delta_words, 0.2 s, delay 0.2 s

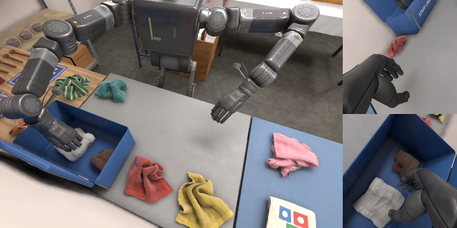R -414 591 277, -39 90 20, 81 44 -40, 57, tips 15 10 124, 21 83 125, 4 83 125, -13 84 122, -28 85 109. L 208 591 383, -15 98 -9, 84 18 51, 40, tips 15 -20 124, 21 -74 125, 4 -74 125, -13 -75 122, -28 -77 109. Base. Camera 1514, 0 84 54, 100 0 0

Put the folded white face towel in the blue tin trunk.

R right 6 down 41 near 8 tipaway 1 ccw 2 tipleft 3 close 2t500501500i500499500m500500500r500499500l500499500 L right 0 close 1t500500500i500500500m500500500r500500500l500500500 B500500500
